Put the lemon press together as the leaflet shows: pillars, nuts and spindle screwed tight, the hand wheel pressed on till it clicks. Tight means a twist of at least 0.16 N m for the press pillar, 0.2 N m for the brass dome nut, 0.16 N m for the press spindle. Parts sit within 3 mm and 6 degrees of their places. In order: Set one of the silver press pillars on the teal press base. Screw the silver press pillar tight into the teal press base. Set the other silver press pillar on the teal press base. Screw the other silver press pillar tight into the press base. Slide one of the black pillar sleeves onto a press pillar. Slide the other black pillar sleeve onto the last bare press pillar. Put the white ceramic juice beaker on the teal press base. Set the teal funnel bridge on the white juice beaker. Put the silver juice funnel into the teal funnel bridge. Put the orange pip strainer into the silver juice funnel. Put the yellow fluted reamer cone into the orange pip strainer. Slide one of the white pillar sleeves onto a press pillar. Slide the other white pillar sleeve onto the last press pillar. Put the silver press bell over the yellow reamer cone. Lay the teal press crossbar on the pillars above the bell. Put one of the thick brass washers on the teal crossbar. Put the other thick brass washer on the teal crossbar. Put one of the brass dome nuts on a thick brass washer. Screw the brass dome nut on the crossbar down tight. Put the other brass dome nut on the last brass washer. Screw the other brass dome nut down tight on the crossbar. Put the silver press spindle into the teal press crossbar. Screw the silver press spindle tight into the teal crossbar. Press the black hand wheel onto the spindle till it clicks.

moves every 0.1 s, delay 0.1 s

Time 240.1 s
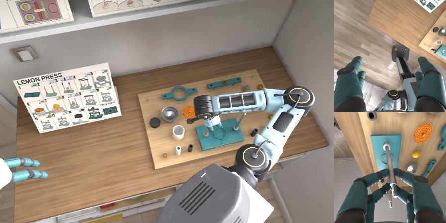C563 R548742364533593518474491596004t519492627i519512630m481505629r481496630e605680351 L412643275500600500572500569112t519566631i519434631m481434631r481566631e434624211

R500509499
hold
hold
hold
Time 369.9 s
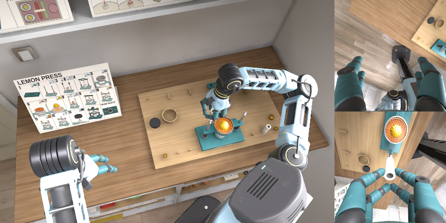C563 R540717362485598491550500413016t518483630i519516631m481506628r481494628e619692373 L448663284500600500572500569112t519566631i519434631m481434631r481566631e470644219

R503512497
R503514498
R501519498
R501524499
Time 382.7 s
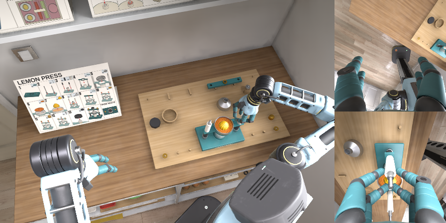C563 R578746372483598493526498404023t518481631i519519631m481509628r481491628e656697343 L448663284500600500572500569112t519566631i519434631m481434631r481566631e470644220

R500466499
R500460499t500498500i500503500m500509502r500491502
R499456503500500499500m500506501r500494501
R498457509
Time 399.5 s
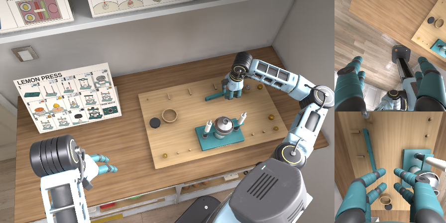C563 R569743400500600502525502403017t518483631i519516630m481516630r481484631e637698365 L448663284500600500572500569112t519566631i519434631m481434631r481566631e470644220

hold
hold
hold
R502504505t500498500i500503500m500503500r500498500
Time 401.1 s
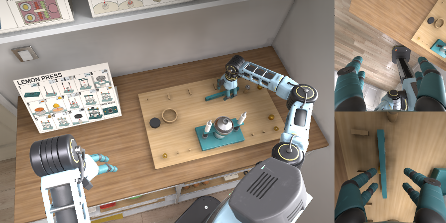C563 R573776423500600499534499406055t518464631i519536631m481536631r481464631e627705370 L448663284500600500572500569112t519566631i519434631m481434631r481566631e470644220

hold
R500500499
hold
hold
hold
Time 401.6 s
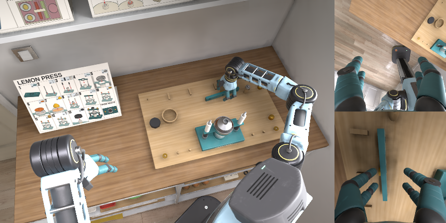C563 R573777423500600500534500406055t518464631i519536631m481536631r481464631e626706370 L448663284500600500572500569112t519566631i519434631m481434631r481566631e470644220

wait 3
R501500499
hold
hold
R500499499
hold
hold
R500504500
R501509501
R501514500
R501515500
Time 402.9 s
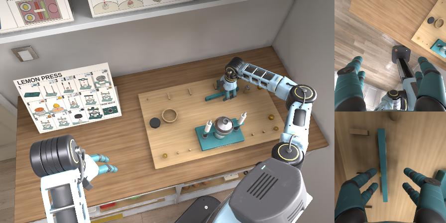C563 R573779423500600500534500406055t518464631i519536631m481536631r481464631e626706370 L448663284500600500572500569112t519566631i519434631m481434631r481566631e470644220

R501513499
R501509497
R502505495
R502502492
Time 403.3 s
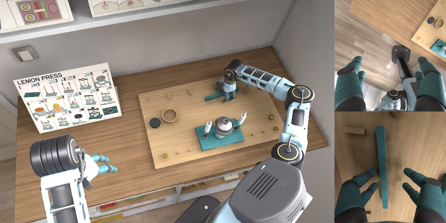C563 R573783423500600500534500406055t518464631i519536631m481536631r481464631e625707370 L448663284500600500572500569112t519566631i519434631m481434631r481566631e470644220

R503499491
R503497489
R504496489
R504495488
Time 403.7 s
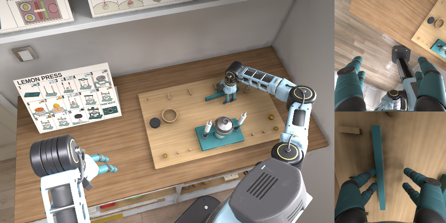C563 R574784421500600500534500406056t518464631i519536631m481536631r481464631e627707370 L448663284500600500572500569112t519566631i519434631m481434631r481566631e470644220

R504495488
R504495489
R503495490
R503495491
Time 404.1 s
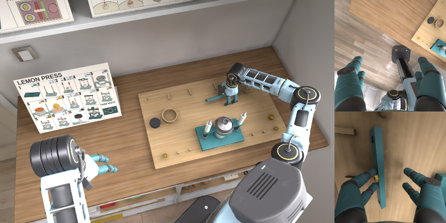C563 R575782418500600500534500406055t518464631i519536631m481536631r481464631e630706368 L448663284500600500572500569112t519566631i519434631m481434631r481566631e470644220

hold
hold
hold
hold
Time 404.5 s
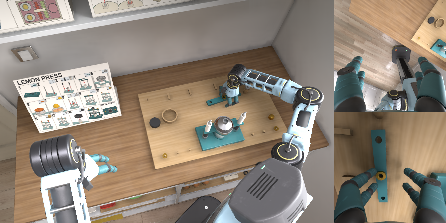C563 R576781416500600500534500406055t518464631i519536631m481536631r481464631e632705367 L448663284500600500572500569112t519566631i519434631m481434631r481566631e470644220

hold
R497491508t500505500i500495500m500495500r500505500
R494486515
R493490517t500505500i500495500m500495500r500505500
R494499512i500496500m500496500r500504500
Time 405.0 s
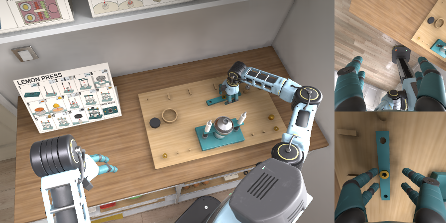C563 R575779419500600500534500406048t518468631i519532631m481532631r481467631e630705368 L448663284500600500572500569112t519566631i519434631m481434631r481566631e470644220

R497504506t500510498i500486497m500486497r500514497
Rt500505499i500493499m500494499r500507499
Rt500499500i500501500m500501500r500499500
hold
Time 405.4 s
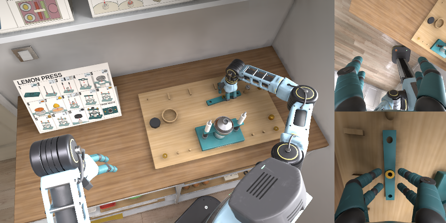C563 R574780421500600500534500406032t518475630i519523630m481524630r481476630e628706369 L448663284500600500572500569112t519566631i519434631m481434631r481566631e470644220

Rm500505501
hold
hold
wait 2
R500508499
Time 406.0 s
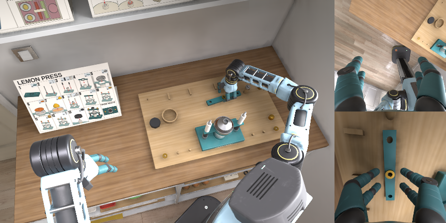C563 R574780421500600500534500406042t518471631i519529631m481529631r481471631e628706370 L448663284500600500572500569112t519566631i519434631m481434631r481566631e470644220

R500517499
R500522499
R500521499
R500514499
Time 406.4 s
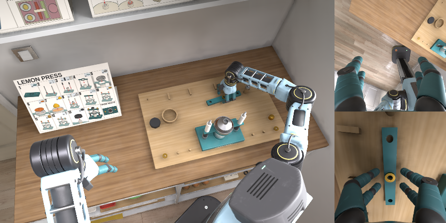C563 R574785422500600500534500406042t518471631i519529631m481529631r481471631e627707370 L448663284500600500572500569112t519566631i519434631m481434631r481566631e470644220

hold
R500502499
Rt500506500i500495500m500495500r500506500
Rt500512500i500489500m500489500r500512500
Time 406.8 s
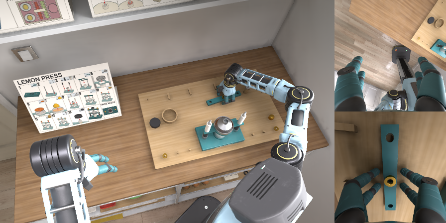C563 R574788422500600500534500406042t518471631i519529631m481529631r481471631e626708370 L448663284500600500572500569112t519566631i519434631m481434631r481566631e470644220

Ri500489500m500489500
Rt500505498i500492498m500492498r500508498
Rt500511495i500482493m500482493r500518493
Rt500519492i500471487m500472487r500528487
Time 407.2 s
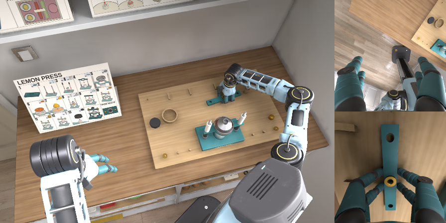C563 R574788422500600500534500406025t518480631i519521631m481521631r481480631e626708370 L448663284500600500572500569112t519566631i519434631m481434631r481566631e470644220

Rt500520492i500471486m500471486r500530486
Rr500529486
hold
Rt500518493i500471486
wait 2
R500485498
R500470496500501500500
R498449488
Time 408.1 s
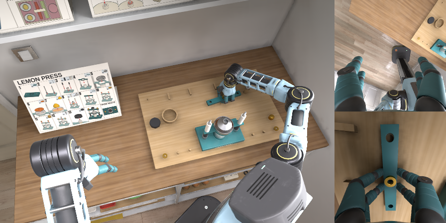C563 R574787422500600500534500406022t518481630i519519630m481519630r481481630e626708370 L448663284500600500572500569112t519566631i519434631m481434631r481566631e470644220

R496434478500502500500
R493427465500502500500
R491425455500503500500
R489428447500503500500
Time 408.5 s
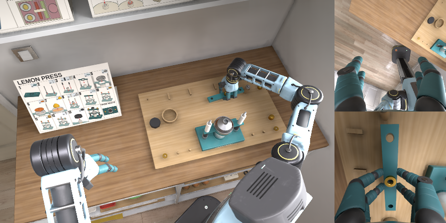C563 R573770417500600500533501405022t518481630i519519630m481519630r481481630e631703368 L448663284500600500572500569112t519566631i519434631m481434631r481566631e470644220

R488432441499503500500
R487436436499503499500
R487440432499504499500
R486443429
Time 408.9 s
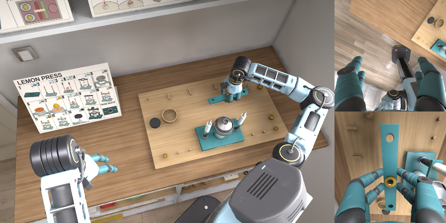C563 R569749400499600501530501404022t518481630i519519630m481519630r481481630e638699364 L448663284500600500572500569112t519566631i519434631m481434631r481566631e470644220

R486447428499503500500
R487456433498502500500
R489467441498502500500
R492485458
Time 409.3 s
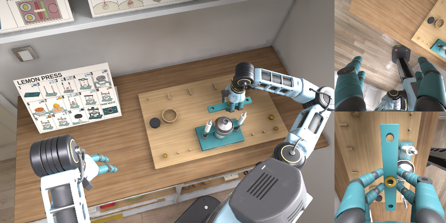C563 R565733379499600502526502404022t518481630i519519630m481519630r481481630e638697363 L448663284500600500572500569112t519566631i519434631m481434631r481566631e470644220

R495499474
R498506487
hold
hold
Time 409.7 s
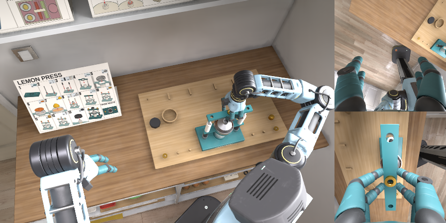C563 R563730369500600501525501403022t518481630i519519630m481519630r481481630e637696364 L448663284500600500572500569112t519566631i519434631m481434631r481566631e470644220

hold
hold
hold
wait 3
R500503499
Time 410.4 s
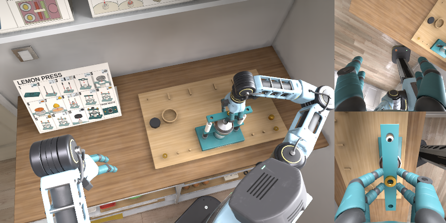C563 R563731368500600500525500403022t518481630i519519630m481519630r481481630e637697364 L448663284500600500572500569112t519566631i519434631m481434631r481566631e470644220

R500507499
R500511499
R500513499
R500517499
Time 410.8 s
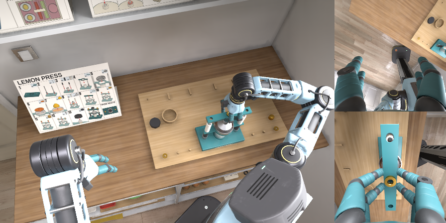C563 R563733368500600500525500403022t518481630i519519630m481519630r481481630e637697364 L448663284500600500572500569112t519566631i519434631m481434631r481566631e470644220

R501520499
R501520498
R501517498
R501511498
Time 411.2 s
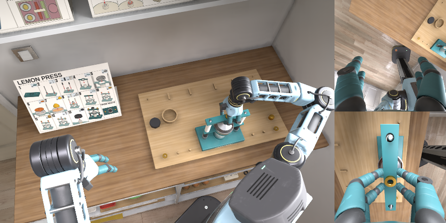C563 R563740368500600500525500403022t518481630i519519630m481519630r481481630e638697363 L448663284500600500572500569112t519566631i519434631m481434631r481566631e470644220

hold
hold
hold
hold
R500500499500499500500t500513495i500477490m500478490r500522490
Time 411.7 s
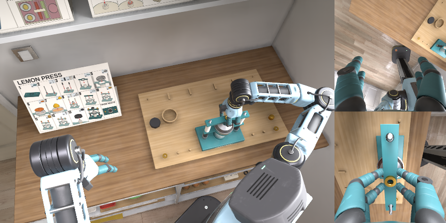C563 R563742368500600500525500403022t518481630i519519630m481519630r481481630e639698363 L448663284500600500572500569112t519566631i519434631m481434631r481566631e470644220

Rt500505499i500492498m500492498r500508498
Rt500499500i500501500m500501500r500499500
R500498499t500497500i500503500m500503500r500497500
R500493499t500495500i500505500m500505500r500495500
R500487499500501500500t500493500i500507500m500507500r500493500
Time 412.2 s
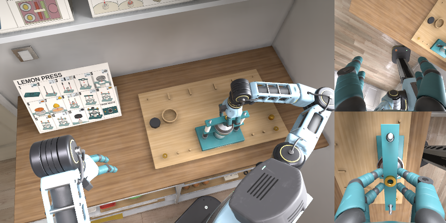C563 R563742368500600500526500403026t518479630i519521631m481521630r481479631e639698363 L448663284500600500572500569112t519566631i519434631m481434631r481566631e470644220

R500482499
R501482499t500497501
R501486498t500499501
hold
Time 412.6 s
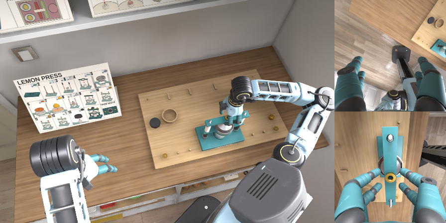C563 R563737368500600500525500403039t518473630i519528631m481527630r481473631e638697363 L448663284500600500572500569112t519566631i519434631m481434631r481566631e470644220

hold
hold
Rm500500501
hold
Rt500499500
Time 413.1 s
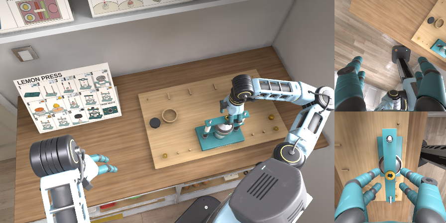C563 R563736368500600500525500403040t518472631i519528631m481528631r481472631e638697364 L448663284500600500572500569112t519566631i519434631m481434631r481566631e470644220

Rt500494502i500505502m500505502r500494502
Rt500482503i500518504m500518503r500482504
Rt500472502i500530502m500530501r500470502
Rt500469498i500532498m500532498r500468498
Ri500523497m500523497r500477497
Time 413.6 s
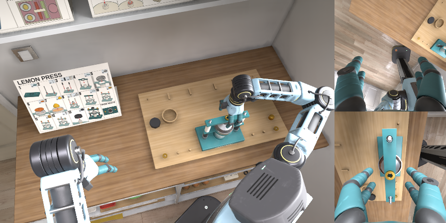C563 R563736368500600500525500403082t518450634i519548634m481548634r481452634e638697364 L448663284500600500572500569112t519566631i519434631m481434631r481566631e470644220

hold
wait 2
Rt500499500
hold
hold
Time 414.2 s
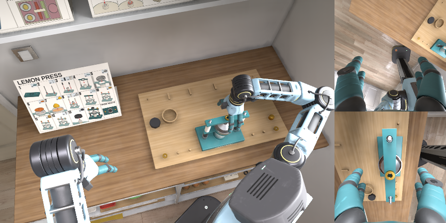C563 R563736368500600500525500403112t518434631i519566631m481565631r481434631e638697364 L448663284500600500572500569112t519566631i519434631m481434631r481566631e470644220

Re499498500
Re500494500 Le499499500
hold
R500499499
Re499498500
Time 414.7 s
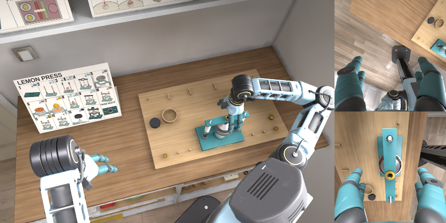C563 R563736368500600500525500403112t518434631i519566631m481565631r481434631e638696363 L448663284500600500572500569112t519566631i519434631m481434631r481566631e470644220

Re499499500
Re499499500
Re499499500
Re499499500
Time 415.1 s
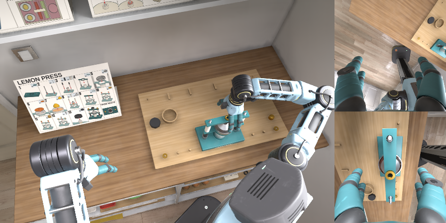C563 R563736368500600500525500403112t518434631i519566631m481565631r481434631e638695363 L448663284500600500572500569112t519566631i519434631m481434631r481566631e470644219

Re499499500
Re502485497 Le500501501
hold
hold
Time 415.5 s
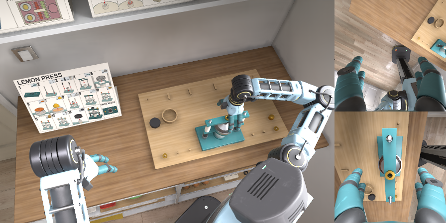C563 R563736368500600499525500403112t518434631i519566631m481565631r481434631e638695363 L448663284500600500572500569112t519566631i519434631m481434631r481566631e470644219

hold
hold
hold
hold
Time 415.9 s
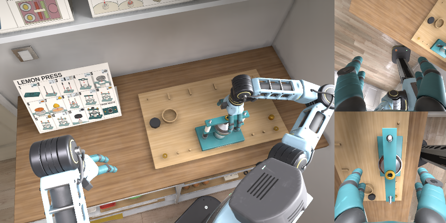C563 R563736368500600500525500403112t518434631i519566631m481565631r481434631e639692363 L448663284500600500572500569112t519566631i519434631m481434631r481566631e470644220

hold
hold
R496496498t500511500i500490500m500490500r500510500
R491494495t500512500i500488500m500489500r500512500
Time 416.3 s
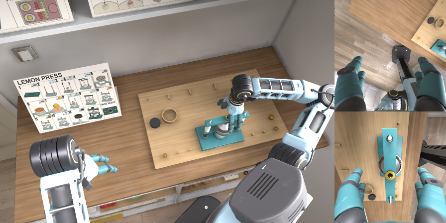C563 R563736368500600500525500403112t518434631i519565631m481565631r481434631e639692363 L448663284500600500572500569112t519566631i519434631m481434631r481566631e470644220

R481496491t500511499i500489499m500489499e483478509
R470501487t500510499i500490499m500490499r500510499e473475514
R460508483t500511499i500489500m500489500r500510500e463474518
R452515480500500501500t500512492i500488494m500488494r500511497e453475520
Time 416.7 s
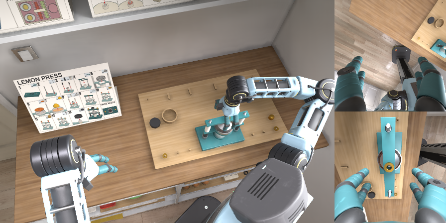C563 R557735366500600500525500403085t518450631i519551631m481551631r481448631e635686365 L448663284500600500572500569112t519566631i519434631m481434631r481566631e470644220

R447520478500500502500t500514486i500487488m500488488r500511490
R446523477t500516483i500483482m500483482r500514485
R446525477499500503500t500513487i500486485m500486485r500515484
R447526477t500509491i500489489m500489489r500512487
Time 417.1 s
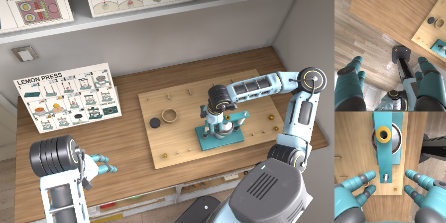C563 R541741360500600500525500403049t519469616i519534619m481534619r481464621e619678371 L448663284500600500572500569112t519566631i519434631m481434631r481566631e470644220

R448528477499499503500t500503496i500496495m500496495r500509490
R449530477499499503500t500500501i500498497m500497497r500503496
R449531478t500498502i500498498m500498498r500502498e439500501
R449532478500500503500t500502499i500497499m500497499r500502500e439503498
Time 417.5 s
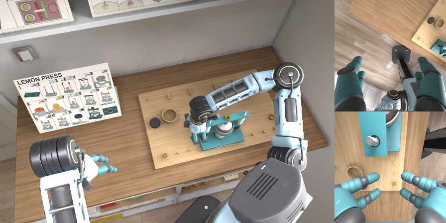C563 R525749353499600499525500403037t518473611i519527611m481527611r481474611e599675373 L448663284500600500572500569112t519566631i519434631m481434631r481566631e470644220

R450533479500500503500t500507495i500492497m500492497r500508497
R451534479t500501499i500498499m500498499r500502499
R452536480500500503500t500505497i500492495m500492495r500508495
R453537481t500498501i500503500m500503500r500497500
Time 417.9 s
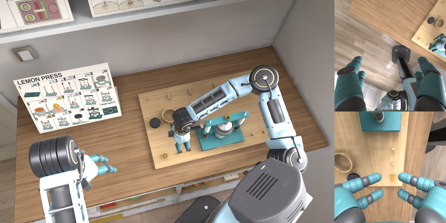C563 R510760347498600499525500403029t518477609i519522609m481522609r481478609e580676372 L448663283500600500572500569112t519566631i519434631m481434631r481566631e470644219

R456540481500500503500
R459542483500500503500i500505502m500505502r500495502
R466543486
R475541489
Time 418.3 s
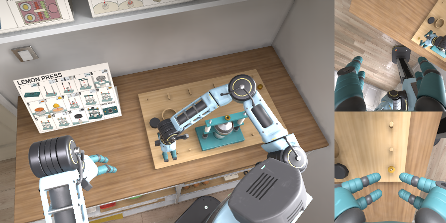C563 R496772341497600499525500403032t518476609i519524609m481524609r481476609e564684368 L448663283500600500572500569112t519566631i519434631m481434631r481566631e470644219

R485536493
R493529496500500502500
R497519499
hold
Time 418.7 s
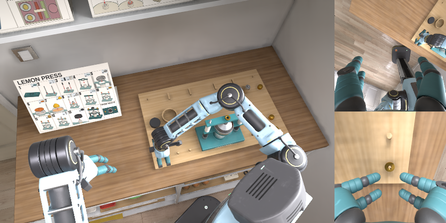C563 R491783339496600499525500403032t518476609i519524609m481524609r481475609e557691364 L448663283500600500572500569112t519566631i519434631m481434631r481566631e470644219

R501504500
hold
hold
hold
hold
